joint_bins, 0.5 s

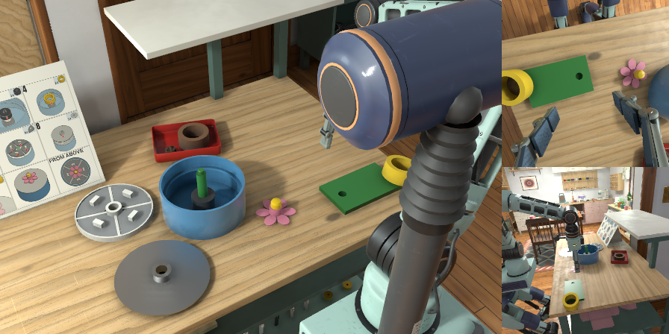R joints 91 32 79 107 -22 71 -5, 400 -168 153, 0 18 -98, -1 98 18, 93. Torso joints 222. Camera -370 543 932, 65 -40 -64, -53 -85 -1

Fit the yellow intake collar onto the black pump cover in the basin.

147 162 107 102 109 145 85 172 128
